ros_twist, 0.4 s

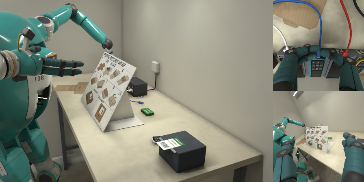R 364 -309 361, 26 96 -9, 92 -28 -27, 126, tips 0 -75 146, 12 74 147, -12 74 147. L 287 631 40, 10 13 -99, -58 82 5, 2, tips 0 12 130, 12 -4 131, -12 -10 131. Base. Camera 681 -941 497, -14 94 -32, 99 15 1

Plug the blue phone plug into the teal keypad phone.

right_twist: {linear: {x: 0.000, y: 0.000, z: 0.000}, angular: {x: 0.00, y: 0.00, z: 0.00}}
right_gripper: {position: 0.126}
right_thumb: {thumb_x: 0.000, thumb_y: 0.000, thumb_z: 0.000}
right_index: {index_x: 0.000, index_y: 0.000, index_z: 0.000}
right_middle: {middle_x: 0.000, middle_y: 0.000, middle_z: 0.000}
left_twist: {linear: {x: 0.005, y: 0.000, z: 0.002}, angular: {x: -0.23, y: -0.08, z: 0.00}}
left_gripper: {position: 0.000}
left_thumb: {thumb_x: 0.000, thumb_y: 0.000, thumb_z: 0.000}
left_index: {index_x: 0.000, index_y: 0.000, index_z: 0.000}
left_middle: {middle_x: 0.000, middle_y: 0.000, middle_z: 0.000}
cmd_vel: {linear: {x: 0.000, y: 0.000}, angular: {z: 0.000}}
